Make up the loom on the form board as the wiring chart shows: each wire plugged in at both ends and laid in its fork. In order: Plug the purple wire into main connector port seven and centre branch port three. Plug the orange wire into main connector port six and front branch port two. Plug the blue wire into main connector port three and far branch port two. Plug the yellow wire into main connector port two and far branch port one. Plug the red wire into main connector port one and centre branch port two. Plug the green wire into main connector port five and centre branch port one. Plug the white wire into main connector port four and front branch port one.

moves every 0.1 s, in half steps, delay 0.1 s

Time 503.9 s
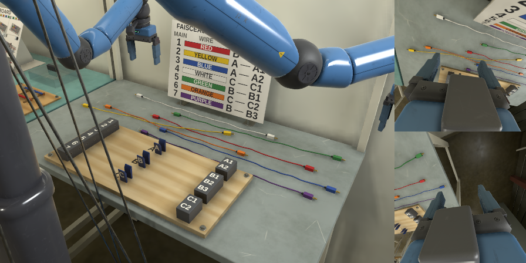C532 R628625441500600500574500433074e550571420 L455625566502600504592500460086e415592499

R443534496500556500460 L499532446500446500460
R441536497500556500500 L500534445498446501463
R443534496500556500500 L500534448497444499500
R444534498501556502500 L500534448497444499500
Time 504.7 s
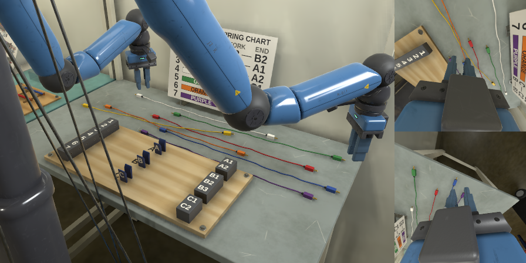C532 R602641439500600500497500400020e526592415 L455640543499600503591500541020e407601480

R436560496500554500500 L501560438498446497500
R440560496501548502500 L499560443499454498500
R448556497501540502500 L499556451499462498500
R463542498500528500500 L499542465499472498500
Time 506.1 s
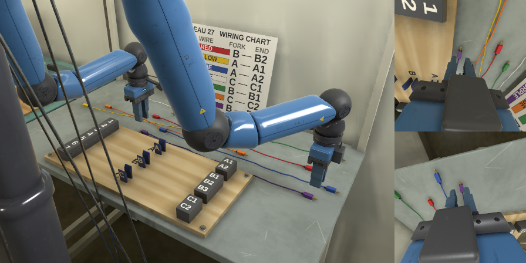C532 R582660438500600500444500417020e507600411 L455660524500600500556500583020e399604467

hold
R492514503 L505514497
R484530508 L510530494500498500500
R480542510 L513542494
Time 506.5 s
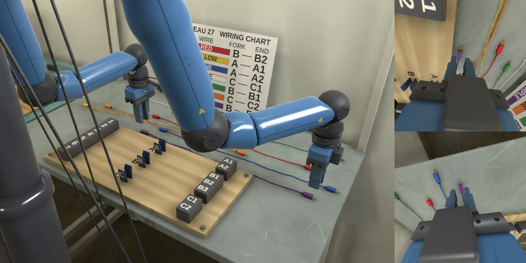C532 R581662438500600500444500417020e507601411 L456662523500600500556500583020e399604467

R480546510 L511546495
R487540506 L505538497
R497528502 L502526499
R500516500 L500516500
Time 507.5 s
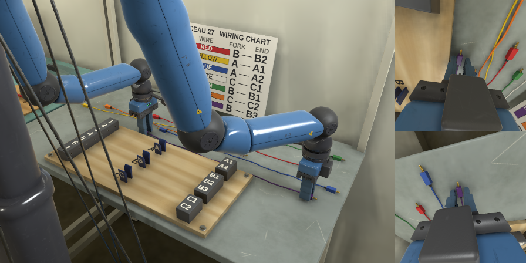C532 R578673440500600500444500417020e505601411 L458673523500600500555500583020e400604468

hold
hold
hold
hold
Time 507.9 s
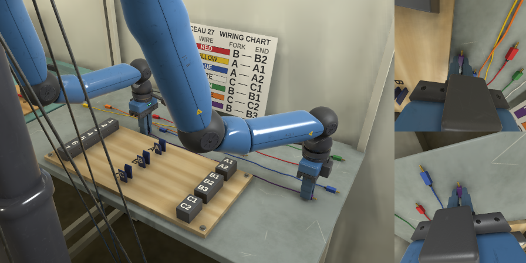C532 R578673440500600500444500417011e505601411 L458673523500600500555500583011e400604468

hold
R500482500 L499480498498500501500
R500460500 L499460498
R499438498498500501500 L500438500
R496422498 L497422499499500503500
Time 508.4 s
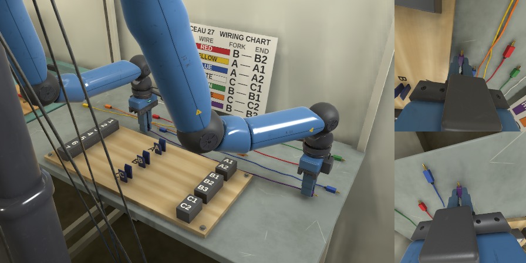C532 R578669440500600500444500417011e504601410 L458669523500600500555500583011e400604468

R489420498498500501500 L489420498
R476428496497500502500 L476428496
R454448494 L451448491498500504500
R428468491498498501500 L425470486
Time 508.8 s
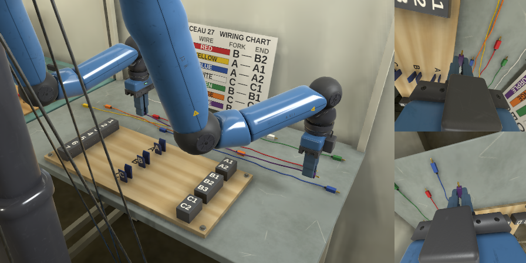C532 R574650440500600499444499417011e500602409 L454650522499600500555501583011e397604466

R411484488 L408484483
R403490486498500501500 L402490480499498503500
R400496485 L399494479
R403500486498500501500 L400498481
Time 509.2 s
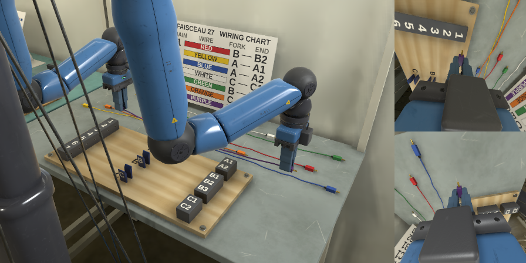C532 R558647438500600498445498416011e488604404 L436647519497600498555503584011e390604458

R406500487497498502500 L404500481499500503500
R409500487 L407500481
R418502491 L415502483498500504500
R432502491498500501500 L429502486
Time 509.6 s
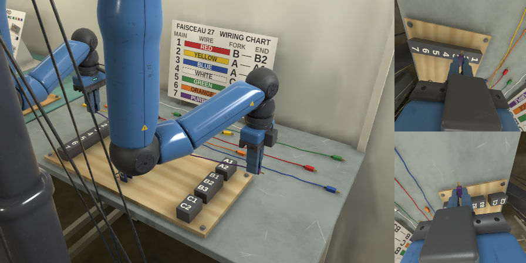C532 R536647434499600496446496416011e471603394 L415647514497600498555503584011e384603444

R452500492 L449500490500498504500
R471500495 L468500494
R487500499 L487500499499500503500
hold
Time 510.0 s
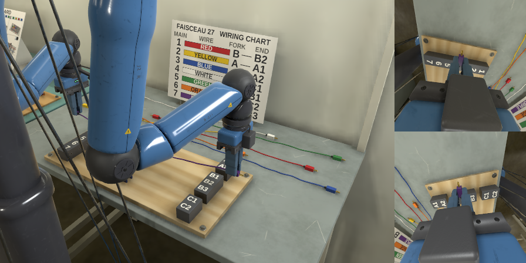C532 R525647433499600495446495416011e463601387 L402647512495600497554505584011e385601437

hold
hold
R498500501
hold
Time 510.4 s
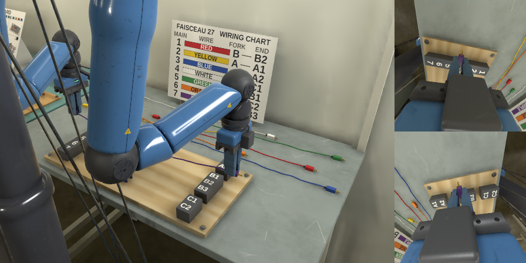C532 R525647433499600495446495416011e464601387 L403647512494600497554506584011e385601437

R494504502 L501504497
R482510505 L505510490502500499500
R469514511 L514514477
R457514518503500501500 L522512460501500497500
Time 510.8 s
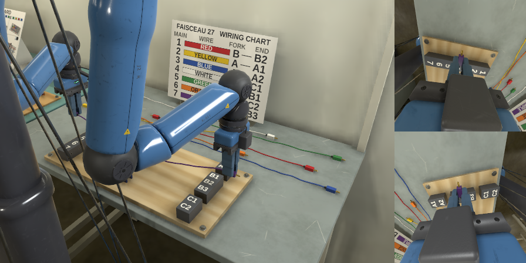C532 R522648434499600495446495416011e463601384 L404648510494600498554505584011e384601435

R446508520 L526508441502500496500
R438500518503500501500 L525500420
R433496517504500500500 L522496408501500497500
R431494518 L520496402500500496500
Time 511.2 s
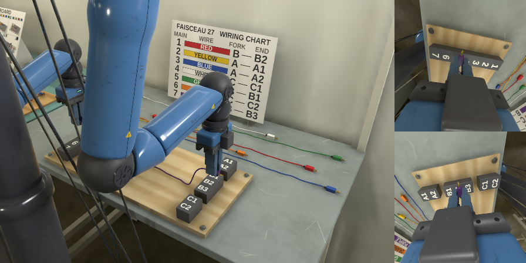C532 R510650438499600496446497416011e464598374 L409649496495600499554503584011e370595425

R435506518 L518508410500500496500
R444528517503500501500 L515528424500500496500
R461550513 L511550448
R481564507503500501500 L507564477500500496500
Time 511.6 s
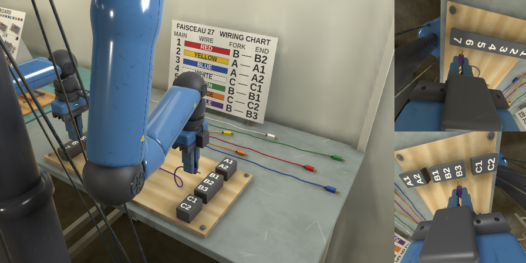C532 R497652441500600498446498416011e470597368 L412652478498600500554502584011e353589427

R497560502 L503560493
R502542499503500501500 L502542496501500497500
R501524497 L502524499
R501510497502500499500 L498508501
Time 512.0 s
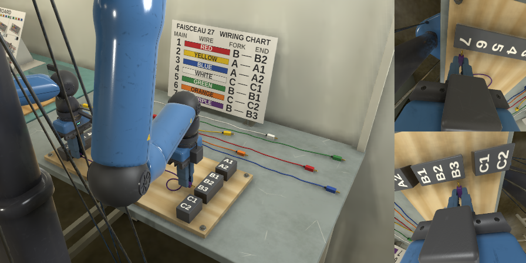C532 R495665442500600499446499416011e471597367 L413665475500600500554500584011e350589430

R502500499 L497500502
R502498499 L497500502
hold
R503500501
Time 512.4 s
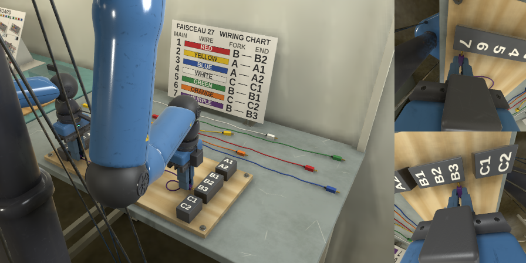C532 R495665442500600500446500416011e471597366 L413665476500600500554500584011e350588429

hold
hold
hold
L498498501
R502498499 L497498502
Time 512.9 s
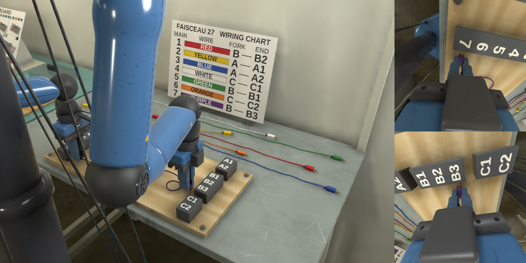C532 R496665442500600500446500416011e470597367 L413666476500600500554500584011e350588429

R505498497 L497500502
R507500496 L495500503
R508500495 L493500504
R507500493 L492500505
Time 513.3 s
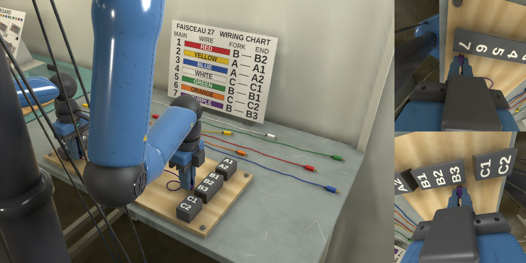C532 R496665441500600500446500416011e470596367 L412665476500600500554500584011e351588427

R508500495 L492498505
R510500494 L490498506
R512500492 L490500506
R512500492 L490500506
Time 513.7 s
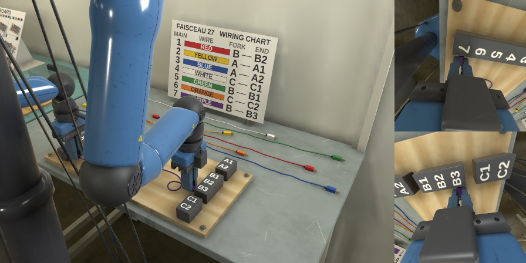C532 R498665440499600501446500416011e468596367 L410665477501600499554500584011e354588424

R513500491 L487500509
R515500490 L485500510
R512500492 L488500508
hold
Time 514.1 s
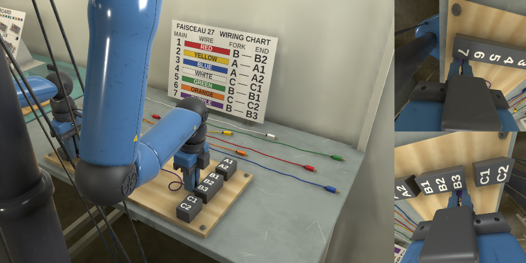C532 R499665439498600501446500416011e466596367 L409665478502600499554500584011e357588421

hold
R505500497497500495510 L495500503505500504510
R500500500497500495509 L500500500505500504509
R498500501
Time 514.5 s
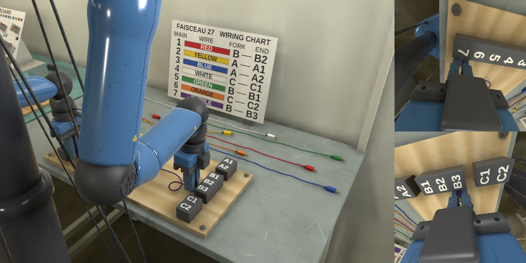C532 R499665439499600501446500416011e466596367 L409665478502600500554499584011e355587422

hold
hold
hold
hold
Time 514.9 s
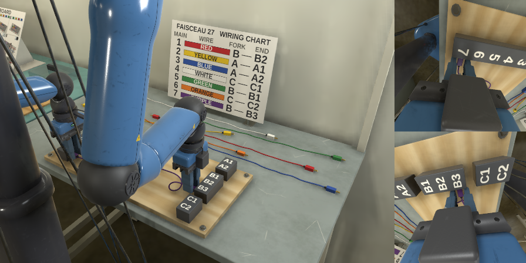C532 R499665440500600500446500416020e467596367 L409665478501600500554499584020e354588422

hold
R500482500 L500480500
R501462502 L499460503
R507450507 L501452516
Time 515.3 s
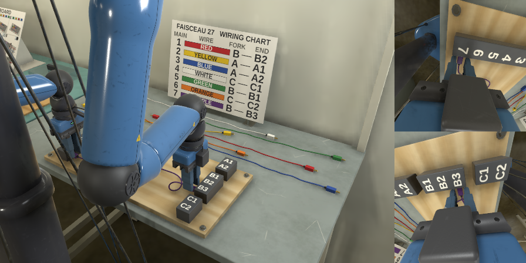C532 R499663440500600500446500416020e467596367 L409662478501600501554499584020e354587422

R514452517 L503452534
R524466530 L503464560
R533482541 L504482581
R539490549 L506490594
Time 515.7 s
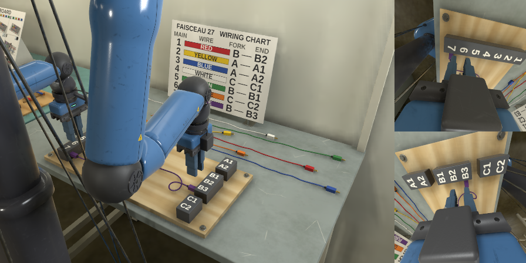C532 R502654444500600500446500416020e468598371 L409654488501600501554499584020e364590420

R541490552 L504490602
R541490552 L503488605
R540490551 L502488603
R540488551 L503488600
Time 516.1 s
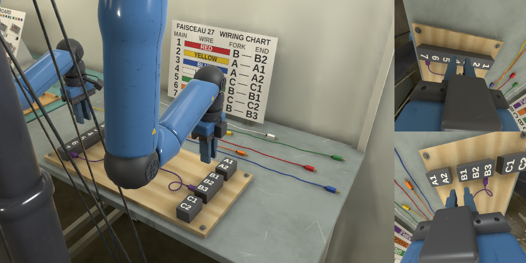C532 R512652456500600500446500416020e473602384 L411651510501600500554499584020e381600433

R539488549 L504488602
R540490551 L504488602
R542490551 L505488601
R543488553 L505488601
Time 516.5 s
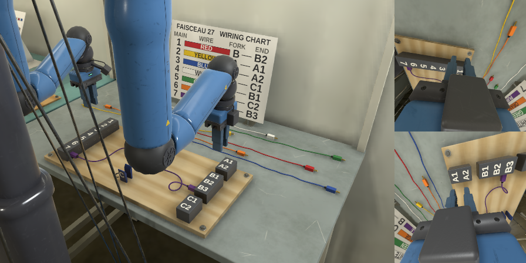C532 R522649468500600500446500416020e482604401 L411649536501600500554500584020e391604459

R542488554 L504488602
R544488557500502500500 L504488602
R547486558 L503488598500502500500
R543488553 L503488586
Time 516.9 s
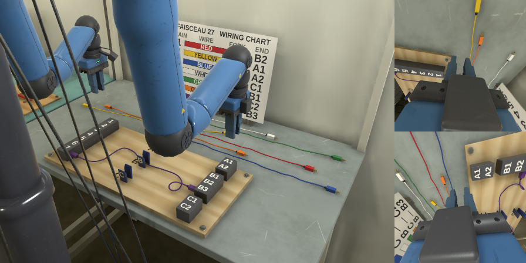C532 R532647481500600499445499416020e490603415 L412646558500600500555500584020e396602481

R536490546 L503490574
R526492533 L502492551
R517494520 L501494531
R507496507 L500496514
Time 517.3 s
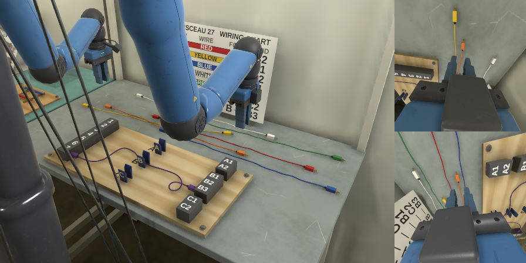C532 R538645489500600499445499416020e495601422 L413645570500600499555500584020e398598492

hold
hold
hold
hold
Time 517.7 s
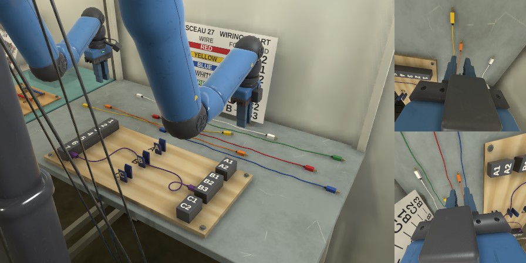C532 R538645489500600500445500416020e496601423 L413644571500600500555500584020e398598494

hold
R500500500
hold
R500500500
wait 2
R500504500 L500504500
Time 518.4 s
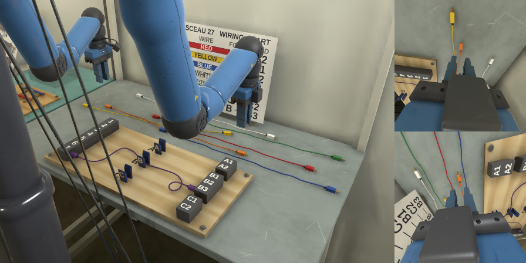C532 R538645489500600500445500416020e496601423 L413645571500600500555500584020e398598493

R500518500e500518500 L500516500e500518500
R499534498e500536500 L499534498e500536500
R500544500e499544498 L500546500e501544497
R501548502e499542498 L500548500e501542497
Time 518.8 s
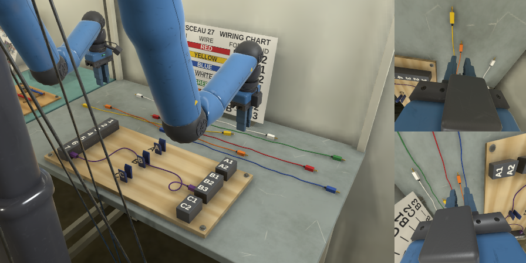C532 R538651489500600500445500416020e496607423 L413650571500600500555500584020e398604493

R500548500e499540498 L500546500e501542497
R499538498e500540500 L500538500e500540500
R500524500e501538502 L500524500e501538502
R500508500
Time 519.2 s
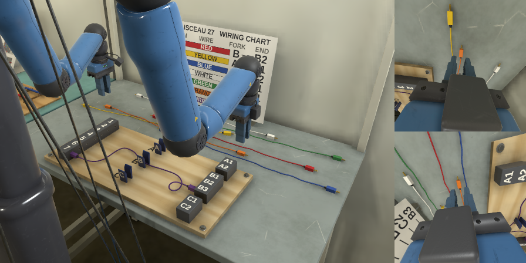C532 R538660489500600500445500416020e496616423 L413660571500600500555500584020e398613493

hold
hold
hold
hold
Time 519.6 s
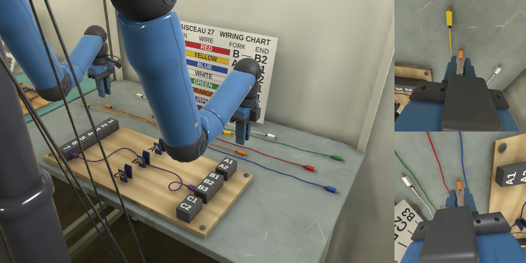C532 R538661489500600500445500416020e496616423 L413660571500600500555500584020e398613493

R499516503 L504518500500494500500
R496532505 L509534496501488502500
R495540508500498500500 L509542496501486502500
R497542507 L509544499500488500500
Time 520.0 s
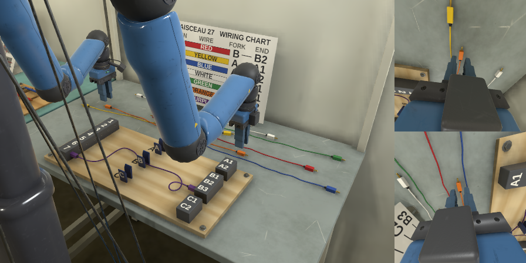C532 R538665490500600500445499416020e496616423 L414665571500600500550500587020e398614493

R498536504 L506538498500492500500
R498528501 L502528499
R499518498 L499518498
R499508498 L500508500
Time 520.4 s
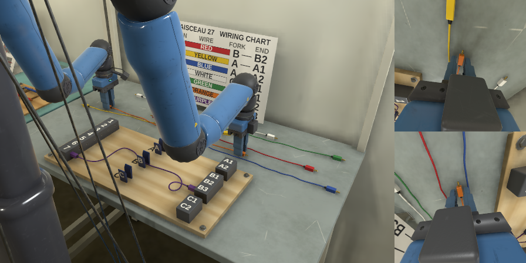C532 R537673491500600499446499416020e495616423 L415673570500600500546500589020e398614492

R500502500 L500502500
hold
hold
R500500500500500500480 L500500500500500500480
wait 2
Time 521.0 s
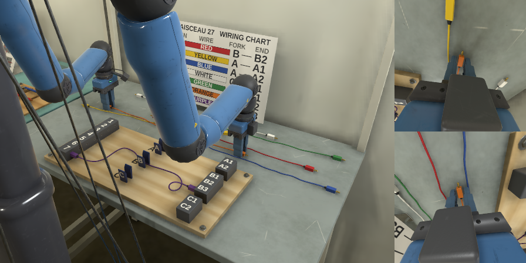C532 R537674491500600500446500416020e495616423 L415674571500600500546500589020e398614492

hold
hold
hold
hold
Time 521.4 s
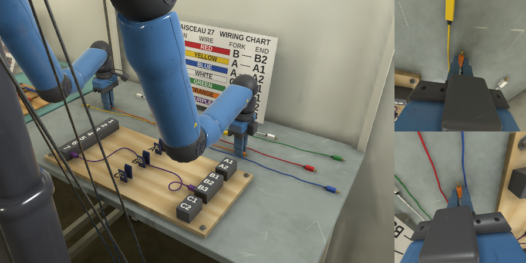C532 R537673491500600500446500416011e495616423 L415674571500600500546500589011e398614492

hold
R500480500503500498500 L500480500503500501500
R500458500504500495500 L500456500506500501500
R499434498504500495500 L499432498507500503500
R500416496504500495500 L498416497505500504500
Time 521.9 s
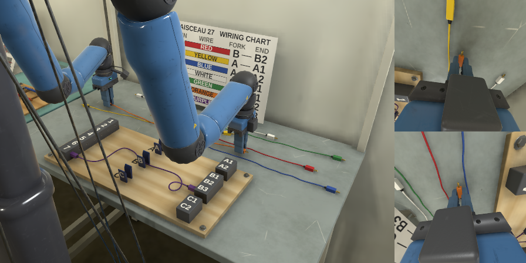C532 R537667491502600502446503416011e494617422 L415667571499600503546498589011e398614491

R498412489503500493500 L498414489505500504500
R494422480503500493500 L494422480505500504500
R485450458503500493500 L485448455505500504500
R477474431501500494500 L477474431505502504500
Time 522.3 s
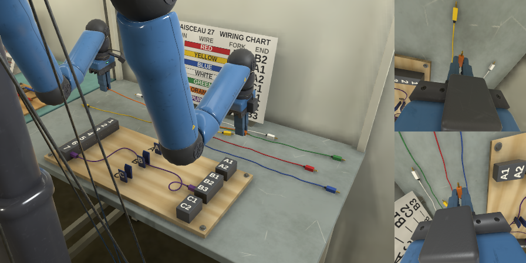C532 R537651489506600505446508416011e494617421 L414651568497600507546495589011e398615489

R472490411501500494500 L472490411505504504500
R468496402498502494500 L469496399506504506500
R469500399497502495500 L467500397504502507500
R468502402495500496500 L469502399503502508500
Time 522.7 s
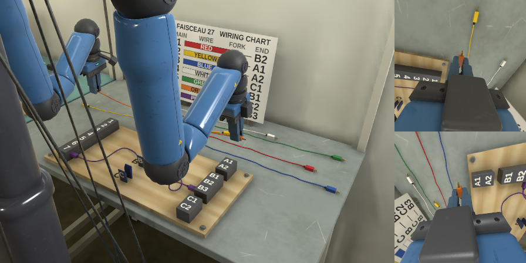C532 R530647468512599506446511417011e482620401 L408647547493599513548492587011e393620465

R469502403491500497500 L470502401499504510500
R469500403489502498500 L468502402497504509500
R468500402489502498500 L468502402497502509500
R467500400486500497500 L470500401498502511500
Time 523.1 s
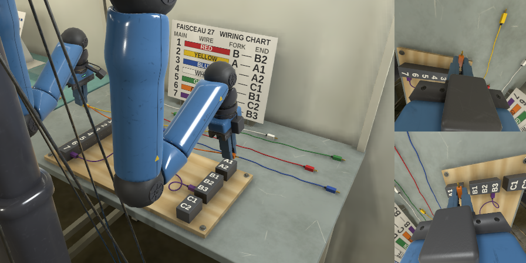C532 R523647446514599500446508416011e469617384 L401647525487598513551495586011e386618443

R468500402485500498500 L470500401498504511500
R470500405486500500500 L469500403497504509500
R472500416487500501500 L471500414495502508500
R476502432489500502500 L478502429496502505500
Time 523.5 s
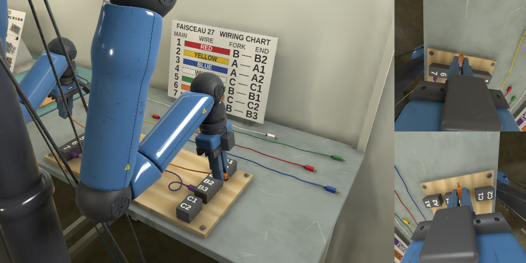C532 R516647425515598490446500416011e456611371 L394647504480597512553501585011e377611423

R477506457492500503500 L493506448496502500500
R472512482498500504500 L510512460495500496500
R456516505502500506500 L535516466494500494500
R437516521503500508500 L555516467495500492500
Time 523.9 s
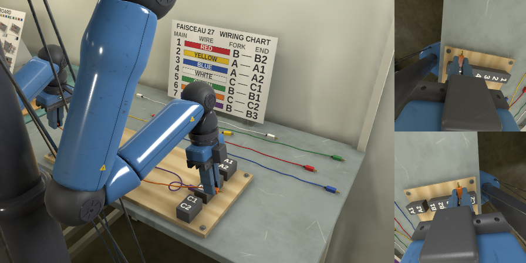C532 R511649417513598486446495416011e451607367 L393649493480597509554503584011e371607417

R426510526504500507500 L569510467495500489500
R421504525505500508500 L575504469494500487500
R422510524508502509500 L574512471492500488500
R426526521508502509500 L573526472494500490500
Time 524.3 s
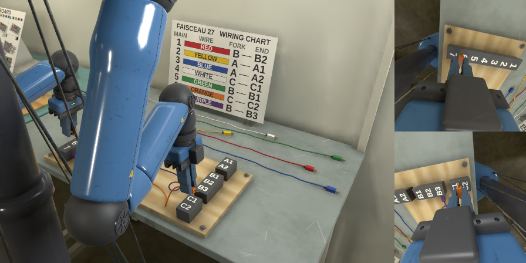C532 R495651422509599489446495416011e467604353 L407651486486599506554502584011e358607428

R446544516508500509500 L554544480495500489500
R472560508510500508500 L527560490495500489500
R488556503512502507500 L508558497495498489500
R496538500510502505500 L500540500497498488500
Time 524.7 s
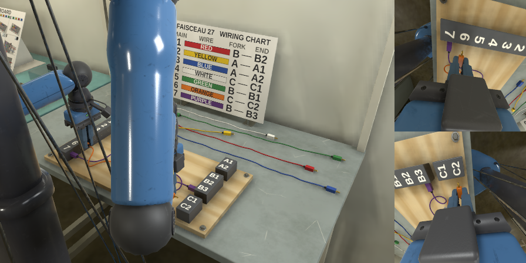C532 R484660425503600494446497416011e482603348 L418660482493600502554502584011e356609436

R502520499508500505500 L497522499498500489500
R505508497 L497508502
hold
L499500503
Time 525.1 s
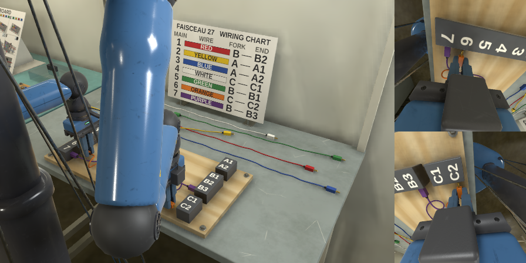C532 R484666424500600500446500416011e477600345 L417666482500600500554500584011e356608430

hold
R500500500
hold
R502500499 L498498501
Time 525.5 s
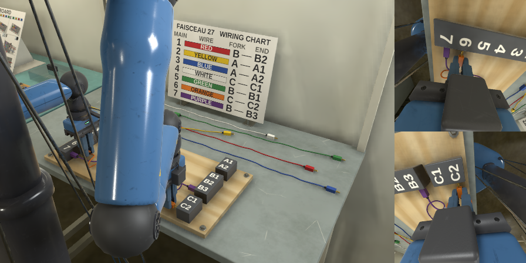C532 R484666425500600500446500416011e477600345 L418666482500600500554500584011e356608430

L497498502
R505500497 L495498503
R508500495 L493498504
R508498495 L492500505
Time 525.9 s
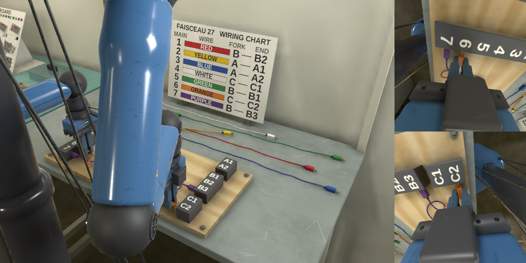C532 R485666424500600500446500416011e474600345 L417666483500600500554500584011e357607429

R508498495 L490500506
R510500494 L490500506
R512500492 L490500506501500502500
R513500491 L488500508
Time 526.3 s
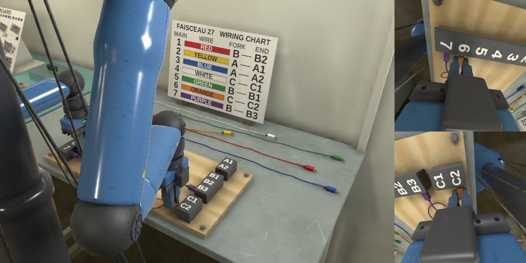C532 R486666423499600500446500416011e470600346 L415666484501600500554500584011e359607426

R513500491 L487500509
R513500491 L487500509
hold
hold
